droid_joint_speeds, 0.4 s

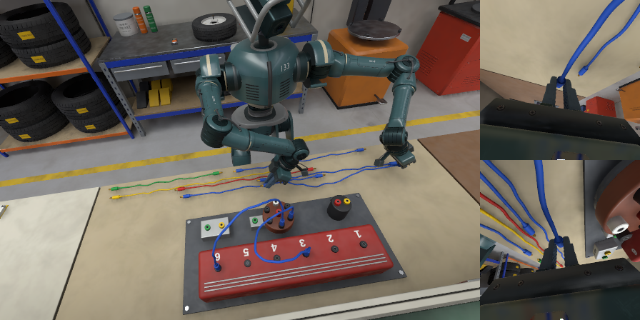R joints 91 1 -115 92 -90 96 6, 380 -49 79, 2 -51 -86, 100 -7 6, 14. L joints 84 76 -104 107 -126 90 -48, 396 504 98, 1 55 -83, -100 -6 -6, 14. Torso joints 412. Base. Camera 870 -172 832, -65 2 -76, 13 99 -8

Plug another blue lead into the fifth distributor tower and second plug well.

[0.20, 0.57, 0.26, 0.48, -0.05, -0.32, 0.11, 1.00, 0.35, -0.18, 0.30, -0.15, 0.76, 0.10, 0.00, 1.00, -0.002, 0.000, 0.000, 0.000]
